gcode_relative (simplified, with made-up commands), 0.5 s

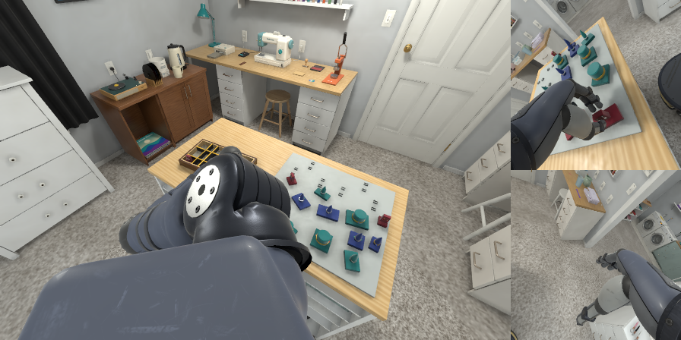R 496 -114 1293, 0 0 -100, 100 0 0, 96, tips 15 -12 123, 21 106 124, 4 106 125, -13 107 122, -28 104 102. L 157 486 913, 0 0 -100, -83 55 0, 21, tips 15 -28 125, 24 -65 125, 6 -65 125, -10 -41 66, -21 -39 60. Base. Head 79 46. Camera 65 79 1541, 13 68 -72, 98 -19 0

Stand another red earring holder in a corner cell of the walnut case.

T2 G91 G1 X-0.1 Y-0.2 Z-0.7 A0.0 B0.0 C0.0 S10.5
T2 M100 (thumb) 0.4 -5.4 0.0
T2 M100 (index) 0.0 4.2 0.0
T2 M100 (middle) 0.0 3.7 1.0
